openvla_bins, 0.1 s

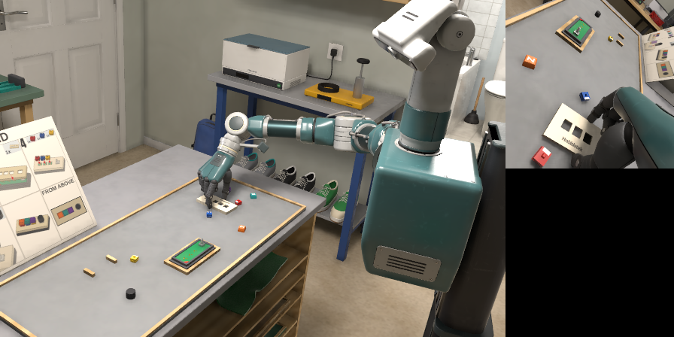R -104 93 1491, -9 90 43, -58 31 -76, 32, tips 15 12 125, 15 75 125, 6 44 66, -10 41 59, -21 40 53. Base. Camera 762, 8 -90 -43

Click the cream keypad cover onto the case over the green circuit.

128 124 126 128 128 128 47 128 128 128 128 128 128 128 128 128 128 128 128 128 128 128 128 128 128
